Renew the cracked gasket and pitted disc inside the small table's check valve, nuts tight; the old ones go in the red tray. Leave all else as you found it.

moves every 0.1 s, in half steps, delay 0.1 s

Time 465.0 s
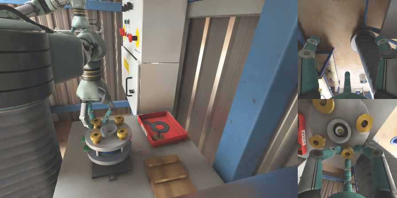C526 R460576361500600500402500482040t500472647i524514646m476515646e460511291 L408533487500600500571500429142t500582647i571459647m429459647e344483517

R498492498
R498486498
R498476500
R498466500
R498454500
R498442500
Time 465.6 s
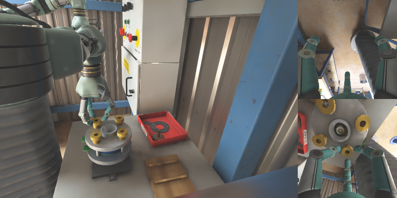C526 R460572361500600500402500482040t500472647i524514646m476515647e460510291 L408533487500600500571500429142t500582647i571459647m429459647e344483517

R505440495500504500500
R520448488500510500500
R544466474500518500500
R571486460500528500500
R593502447500536500500e480502474
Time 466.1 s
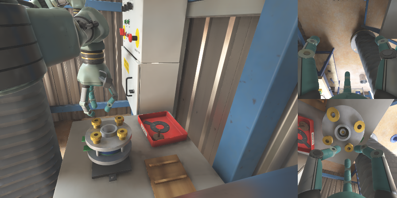C526 R465563359500600500401500488040t500472647i524514646m476515647e459506289 L408533487500600500571500429142t500582647i571459647m429459647e344483517

R604510441500540498500e483504477
R593518447500536498500e486504481
R569530459500526498500
R542540475500516498500
R520546488
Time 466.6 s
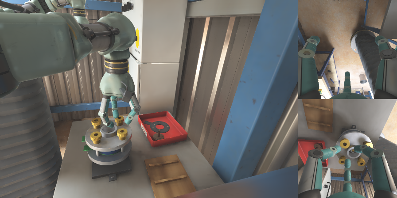C526 R482567349499600501401499511040t500472647i524514646m476515647e455507284 L408533487500600500571500429142t500582647i571459647m429459647e344483517

R507546494
R500540498
R498528500
R496514501
R496506501500500500500
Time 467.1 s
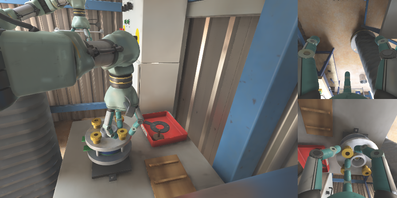C526 R484575348500600500401500513040t500472647i524514646m476515647e455510284 L408533487500600500571500429142t500582647i571459647m429459647e344483517

hold
hold
hold
Rt500504500i497498500m503497500
R498496500500504500500t500505500i492495500m504497500
R498496500500514500500t500505500i494497500m504497500
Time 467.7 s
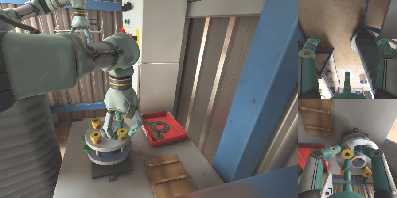C526 R484576348500600500401500513037t500474647i523513646m477513647e455510284 L408533487500600500571500429142t500582647i571459647m429459647e344483517

R498496500500530500500t500505500i496498500m504498500
R498496500500556500500t500505500i500501500m504498500
R498498500500582500500t500501500i498499500m501499500
R496498501500598500500t500505497i490495496m507495496
R496498499500600500500t500510495i484491492m512492493
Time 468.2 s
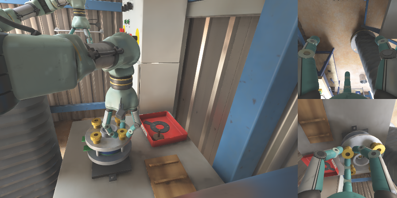C526 R484576348500600500411500545029t500478647i520511647m481511647e455511284 L408533487500600500571500429142t500582647i571459647m429459647e344483517

R496496501500574500500m512492493
R496496501500544500500t500511496i483495493m511490494
R498496500t500512495i481497492m512487493
Rt500514494i479498491m513484491
Rt500514493i478498490m513483490
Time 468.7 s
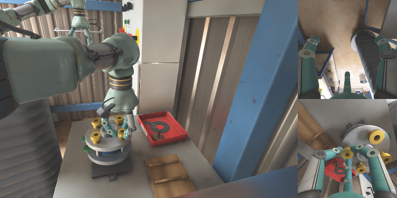C526 R484576348500600500435500576026t500479646i520506646m484514646e455512284 L408533487500600500571500429142t500582647i571459647m429459647e344483517

Ri477498490
Rt500507497i489498496m508492496
Rt500499500i500499500m501500500
Rt500498500i501501500m499501500
Rt500497500i502502500m497501500
Rt500497500i502503500m496501500
Rt500495500i504505500m494501500
Ri503506500m495499500
Ri501505500
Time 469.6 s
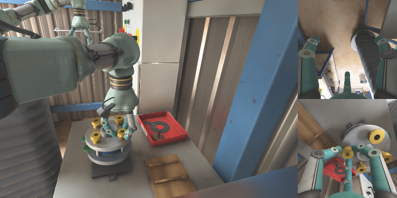C526 R484576348500600500435500576035t500475646i524509646m480516646e455512284 L408533487500600500571500429142t500582647i571459647m429459647e344483517

hold
Rm499499500
Ri500501500
R496496501
R496492501
R496486501
R498476500
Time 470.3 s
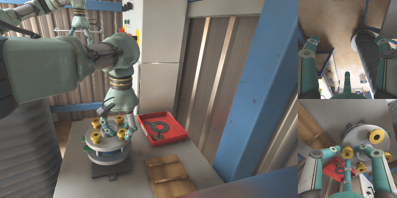C526 R484576348500600500435500576040t500472646i525514646m476514646e455512284 L408533487500600500571500429142t500582647i571459647m429459647e344483517

R498464500
R498452500
R498442500
R494442510500496500500
R488450529498490500500
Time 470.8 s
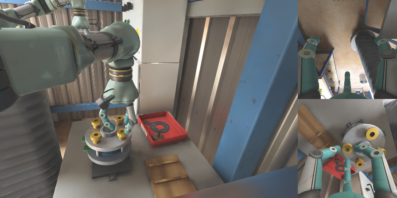C526 R484569348500600501435500576040t500472646i525514646m476514646e455510284 L408533487500600500571500429142t500582647i571459647m429459647e344483517

R480468558498482500500e532478544
R470490588500472500500
R470512597500470500500
R471532582500474500500
R479544556500482500500
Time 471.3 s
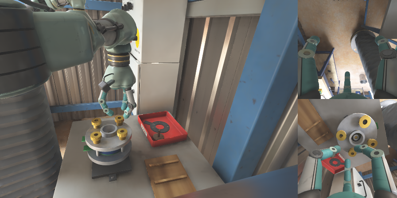C526 R481564360500600500426500567040t500472646i525514646m476514646e461507292 L408533487500600500571500429142t500582647i571459647m429459647e344483517

R487550527
R494548510
R497540503
R498528500
hold
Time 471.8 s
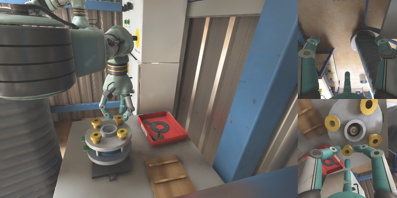C526 R479573367500600500421500561040t500472646i525514646m476514646e464511298 L408533487500600500571500429142t500582647i571459647m429459647e344483517

R498506500
hold
hold
hold
Rt500503500i497498500m502498500
Rt500507500i493497500m506496500
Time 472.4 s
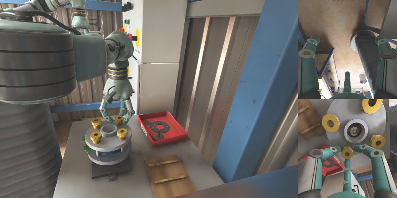C526 R479576367500600500421500561040t500472646i525514646m476514646e464512298 L408533487500600500571500429142t500582647i571459647m429459647e344483517

Rt500503499i495497498m505497499
Rt500501500i498499500m501499500
Ri496498500m503498500
Rt500503500i496498499m504498499
Rt500509497i489494495m511494495
Rt500512495i485491492m515491492
hold
Rt500511495
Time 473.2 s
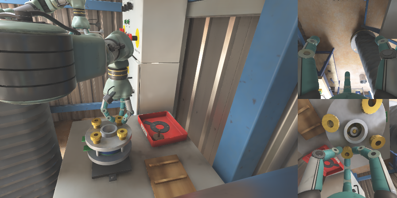C526 R479576367500600500421500561027t500478646i518511646m482510645e464512298 L408533487500600500571500429142t500582647i571459647m429459647e344483517

R498496498500504500500i486491492m515492492
R498496498500514500500t500511495i485491492
R498496498500530500500m516491492
R498496500500556500500t500512495
R498496500500580500500i484491491m516490491
R498496498500598500500i483492491
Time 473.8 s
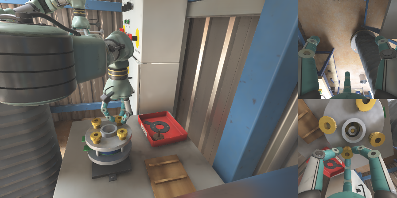C526 R479576367500600500430500572026t500478645i519509645m483511645e464512298 L408533487500600500571500429142t500582647i571459647m429459647e344483517

R496496499500600500500i481494491m513488492
R496496499500576500500
Ri480498491m511484492
hold
Ri479500492m509482492
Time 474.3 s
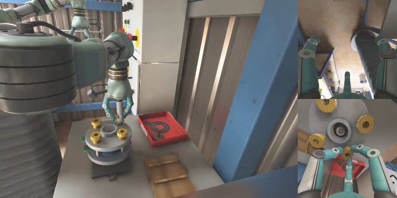C526 R479576367500600500479500598026t500479645i520506645m486514645e464515298 L408533487500600500571500429142t500582647i571459647m429459647e344483517

hold
Ri479502492m509480492
Rt500506497i491499496m507492496
Rt500501500i501500500m501500500
Rt500499500i502500500m500501500
Rt500498500i503502500m498501500
Rt500497500i503502500m497501500
Ri502502500
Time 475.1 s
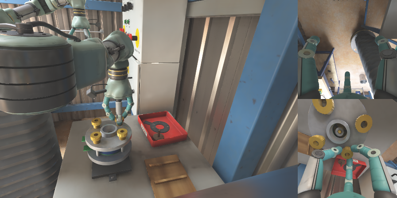C526 R479576367500600500482500598030t500476646i522506645m484517646e464515298 L408533487500600500571500429142t500582647i571459647m429459647e344483517

Rt500498500i502502500m497500500
Rt500498500i501504500m495499500
Ri501505501m495498501
Rt500498501i501505501m495498501
R498492498
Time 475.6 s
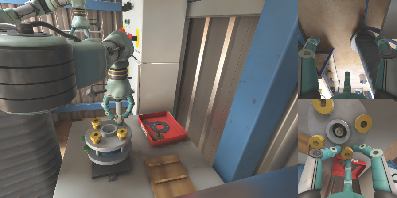C526 R479576367500600500482500598038t500473646i524511646m478515646e464515298 L408533487500600500571500429142t500582647i571459647m429459647e344483517

R498486498
R498476500
R498466500
R498454500
R498442500
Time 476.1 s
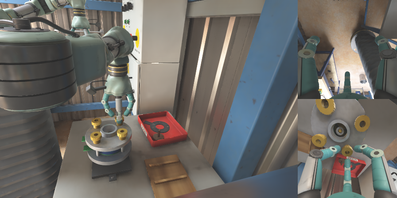C526 R479572367500600500482500598040t500472647i524514646m476514647e464514298 L408533487500600500571500429142t500582647i571459647m429459647e344483517

R495440495500490498500e500466500 Le504500499
R488446484500468498500
R481462469500438500500
R474482454500408500500
R468496446500388500500
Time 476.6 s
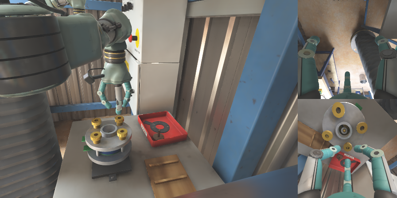C526 R477563364500600500462500593040t500472647i524514646m476514647e463508296 L408533487500600500571500429142t500582647i571459647m429459647e344483517

R467506442500378500500
R465508440500374500500
R465510440500372500500
R465508440500370500500
R465510440500370500500
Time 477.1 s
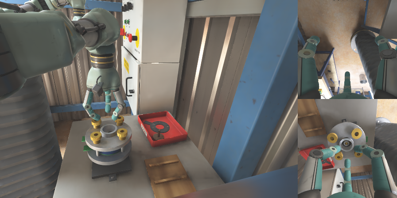C526 R471564352500600501406500533040t500472647i525514646m476514647e455508285 L408533487500600500571500429142t500582647i571459647m429459647e344483517

R468514446500382500500
R472526457500406500500
R482536471500436500500
R488544484
R494542493500484498500
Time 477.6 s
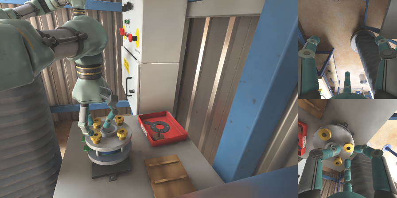C526 R466569343500600501406500466040t500472647i525514646m476514647e447510275 L408533487500600500571500429142t500582647i571459647m429459647e344483517

R496536499
R496526501
R498512500500500500500
hold
hold
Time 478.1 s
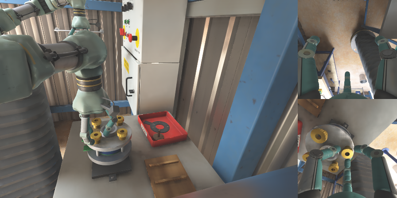C526 R466576343500600500407500462040t500472647i525514646m476514647e446512275 L408533487500600500571500429142t500582647i571459647m429459647e344483517

hold
R496498501t500506500i493497500m504497500
R496498501500504500500i492496500
R496498501500514500500t500506500i496498500m504497500
R498498500500530500500t500506500i499499500m504497500
R498498500500556500500t500501500i501500500m504498500
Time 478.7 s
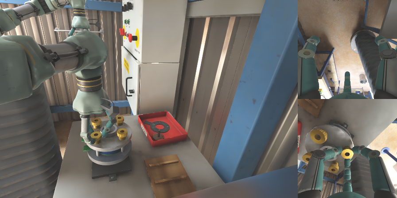C526 R465576343500600500407500464031t500477647i520511647m479512647e446512275 L408533487500600500571500429142t500582647i571459647m429459647e344483517

R498498500500582500500t500504498i494497498m504498498
R496498499500598500500t500509495i486493494m511494494
R498498498500600500500t500512494i484492492m512492493e505496503
R498496500500574500500t500511495i485494493
R496496501498544500500t500512495i482496492m511489493
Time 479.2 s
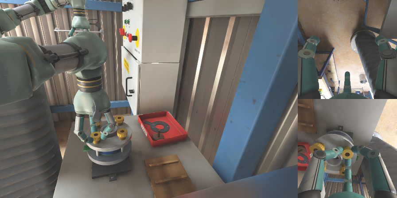C526 R466576343500600501401500515026t500479646i520508646m484513646e446512275 L408533487500600500571500429142t500582647i571459647m429459647e344483517

R496496499t500513494i480496491m511486492
Rt500515494i477496490m512484492
hold
Ri478497490m512483491
Rt500507497i489497496m507492496
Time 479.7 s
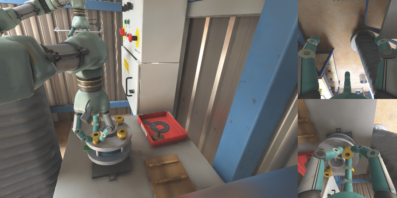C526 R466576343500600500406500533025t500479646i520507646m484514646e447512275 L408533487500600500571500429142t500582647i571459647m429459647e344482517

Rt500500499i501500500m501500500
Rt500498500i502501500m499501500
Rt500498500i503502500m498501500
Rt500497500i503502500m497501500
Rt500492500i506505500m492503500
Rt500484500i513510501m485506501
